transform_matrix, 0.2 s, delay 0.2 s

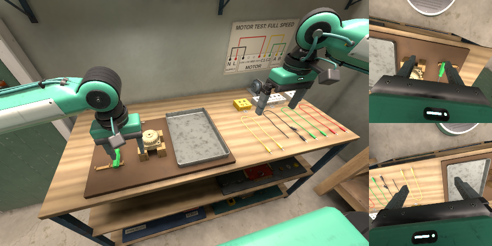R 423 -393 301, 0 0 -100, 0 100 0, 110. L 437 68 217, -1 0 -100, 0 100 0, 70. Base. Camera 134 -24 582, 71 -19 -68, -26 -97 0
right matrix: -1.000 0.000 -0.002 0.423 0.000 1.000 0.002 -0.393 0.002 0.002 -1.000 0.301; gripper: 0.110
left matrix: -1.000 0.000 -0.008 0.437 0.000 1.000 0.004 0.068 0.008 0.004 -1.000 0.217; gripper: 0.070
base: 0.000 0.000 0.000

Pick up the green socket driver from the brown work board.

right matrix: -1.000 0.000 -0.001 0.423 -0.001 1.000 0.001 -0.393 0.001 0.001 -1.000 0.301
left matrix: -0.999 0.001 -0.032 0.499 0.001 1.000 0.002 0.105 0.032 0.002 -0.999 0.168; gripper: 0.050
